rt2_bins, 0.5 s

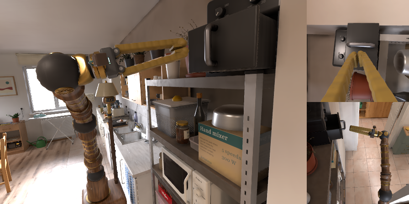R 979 249 1805, 16 97 17, 19 14 -97, 0. Camera 1350 -17 1724, -90 42 -15, 43 90 -6

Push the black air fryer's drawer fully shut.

0 120 175 128 128 128 128 255
